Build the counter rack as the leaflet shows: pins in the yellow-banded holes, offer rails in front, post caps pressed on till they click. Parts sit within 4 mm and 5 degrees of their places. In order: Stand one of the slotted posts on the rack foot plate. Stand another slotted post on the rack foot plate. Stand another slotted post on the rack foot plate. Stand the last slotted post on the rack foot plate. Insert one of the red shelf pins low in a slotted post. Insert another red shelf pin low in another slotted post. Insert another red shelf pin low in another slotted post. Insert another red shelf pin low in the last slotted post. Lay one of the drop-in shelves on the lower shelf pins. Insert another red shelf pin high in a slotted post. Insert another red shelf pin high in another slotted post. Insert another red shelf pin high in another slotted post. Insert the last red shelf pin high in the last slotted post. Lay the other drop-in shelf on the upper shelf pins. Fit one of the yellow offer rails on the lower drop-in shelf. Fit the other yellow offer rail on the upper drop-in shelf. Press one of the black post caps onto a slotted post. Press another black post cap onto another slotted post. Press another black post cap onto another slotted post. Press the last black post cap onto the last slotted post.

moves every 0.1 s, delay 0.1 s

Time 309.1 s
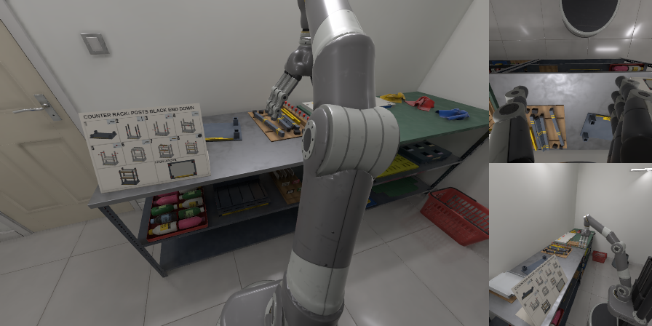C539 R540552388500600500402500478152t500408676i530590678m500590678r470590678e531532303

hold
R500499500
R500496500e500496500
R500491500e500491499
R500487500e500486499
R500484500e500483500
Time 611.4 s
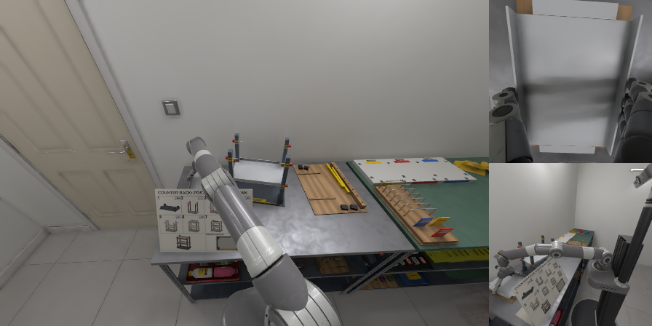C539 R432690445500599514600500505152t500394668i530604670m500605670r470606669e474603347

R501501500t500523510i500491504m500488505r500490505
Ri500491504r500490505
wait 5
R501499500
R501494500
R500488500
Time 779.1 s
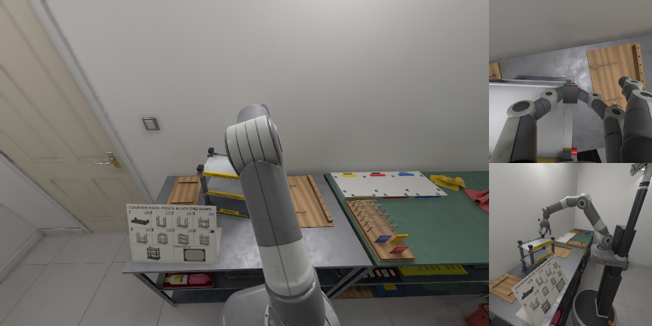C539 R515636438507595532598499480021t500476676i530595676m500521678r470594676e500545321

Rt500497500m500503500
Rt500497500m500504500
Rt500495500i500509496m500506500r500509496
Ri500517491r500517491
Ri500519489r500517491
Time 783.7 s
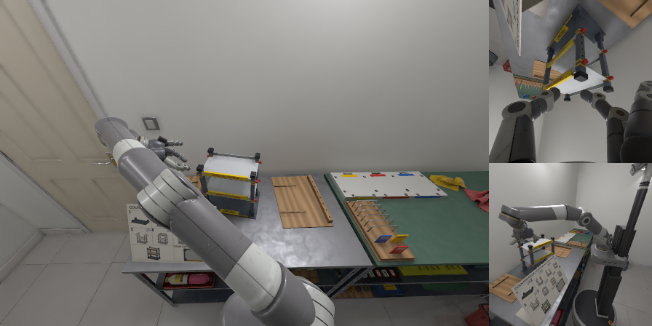C539 R426619398561573531455500589036t500469676i530622659m500529678r470624657e455570309

hold
hold
hold
hold
hold
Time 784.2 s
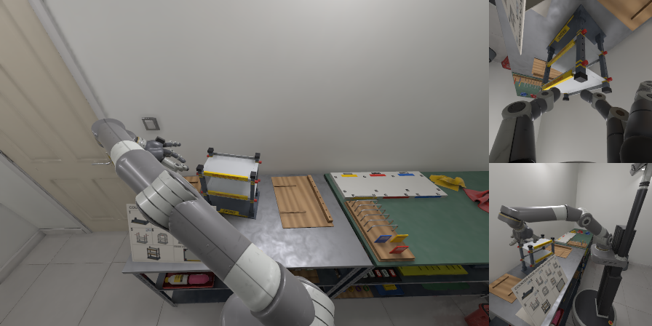C539 R425619398561573531454502589036t500469676i530622659m500529678r470624657e454571309

hold
hold
hold
hold
hold
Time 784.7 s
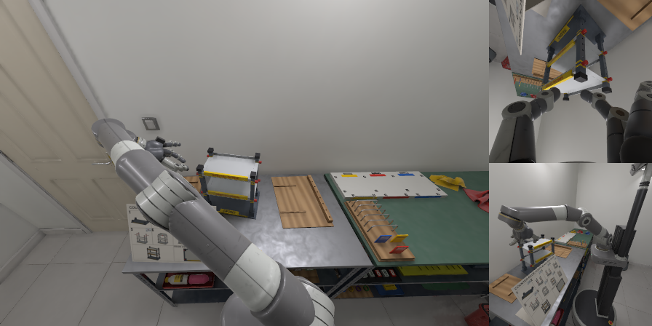C539 R425619398561573531454501589036t500469676i530622659m500529678r470624657e454571309

done
